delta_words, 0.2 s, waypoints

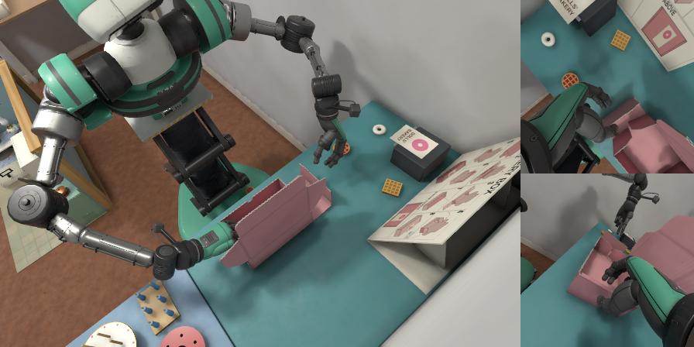R -227 824 353, 21 95 22, 77 -30 56, 32, tips 15 23 124, 23 70 125, 6 70 126, -10 40 66, -21 39 60. L 51 774 550, -49 68 -55, -65 -70 -28, 40, tips 15 -20 124, 24 -74 125, 6 -74 125, -10 -41 66, -21 -39 60. Camera 1633, -14 82 56, 98 17 0

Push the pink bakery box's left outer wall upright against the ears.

R right 0 open 1t500500500i500501500m500500500r500500500l500500499 L right 3 down 6 away 2 tipaway 2 ccw 8 tipleft 5 close 1t500501500i500500500m500500500r500500499l500500500
